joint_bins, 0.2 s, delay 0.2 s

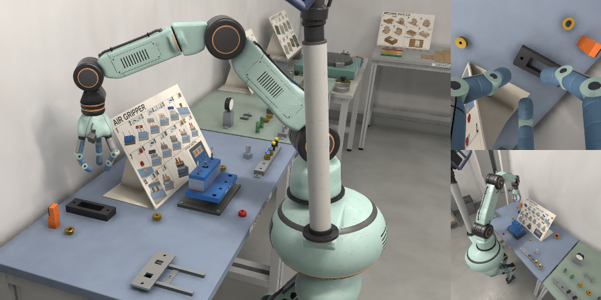R joints -27 30 74 -4 69 29, 505 256 186, -1 0 -100, 100 -1 -1, 37, tips 0 -27 146, 23 13 146, -23 13 147. Torso joints 272. Base. Camera -201 1256 768, 30 -86 -41, -94 -34 3

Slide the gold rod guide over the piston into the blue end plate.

125 152 102 128 130 131 67 128 128 128 128 128 128 128 128 128 128 128 128 128
